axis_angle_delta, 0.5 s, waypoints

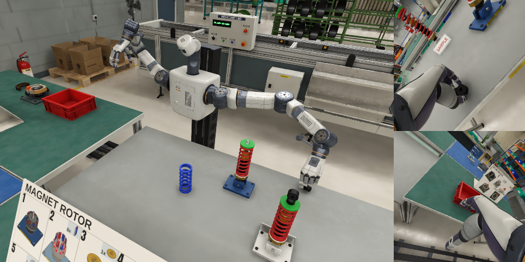R 286 -349 319, 0 0 -100, 100 0 0, 96, tips 15 -12 123, 21 106 124, 4 106 125, -13 107 122, -28 104 102. L 255 799 22, 1 10 -100, -100 10 0, 17, tips 15 -25 125, 15 -69 125, 7 -44 75, -10 -40 66, -22 -39 60. Base. Camera 1175 848 783, -68 -48 -55, -60 80 4

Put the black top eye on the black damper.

right position: 0.0 0.0 0.0
left position: 0.0 0.0 -0.5; gripper: 0.0; thumb: 0.0 -1.3 -0.3; index: 0.1 1.3 -0.3; middle: 0.0 0.0 -0.3; ring: 0.0 0.0 -0.2; little: 0.0 0.0 -0.2
base: 0.0 0.0 0.0
